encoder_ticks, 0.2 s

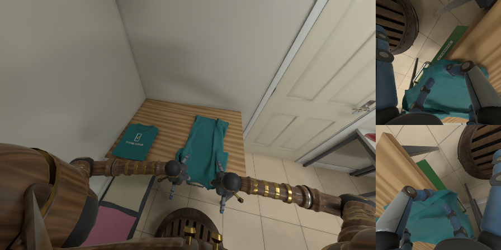R joints 63 59 -137 133 22 -83 -9, 386 -143 823, 23 2 -97, -13 99 -1, 36, tips 0 -28 179, 146 0 157, 0 28 179, -143 0 160. L joints 67 51 -134 131 21 -86 -21, 397 119 822, 23 -4 -97, 21 98 1, 37, tips 0 28 179, 144 0 159, 0 -28 179, -146 0 157. Torso joints 454. Base. Head 11 49. Camera 112 14 1696, 64 12 -76, 18 -98 0
2765,2715,491,3562,2303,1108,1943,36,0,-28,179,146,0,157,0,28,179,-143,0,160,2807,2633,523,3541,2291,1073,1808,37,0,28,179,144,0,159,0,-28,179,-146,0,157,454,0,0,2048,2168,2605

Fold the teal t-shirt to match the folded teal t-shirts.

2769,2732,513,3586,2344,1091,1936,36,0,-28,179,145,0,157,0,29,178,-147,0,156,2811,2645,544,3566,2326,1046,1806,37,0,28,179,147,0,157,0,-28,179,-146,0,157,454,0,0,2048,2168,2605
